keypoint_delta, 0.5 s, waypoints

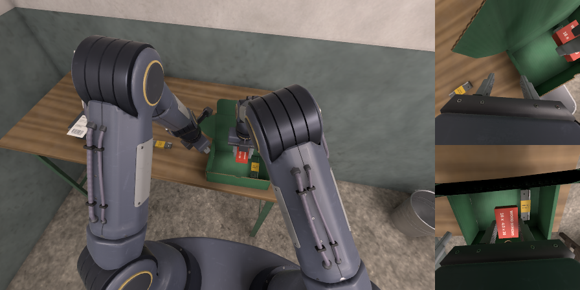R 94 670 442, 1 100 0, 99 -1 -17, 44. L -61 656 475, 17 93 33, 68 13 -72, 57. Base. Head 10 54. Camera 1582, 0 81 59, 100 0 0

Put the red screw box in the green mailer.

R496586506503499499492500501 L393514577439514432513517471 B500500500
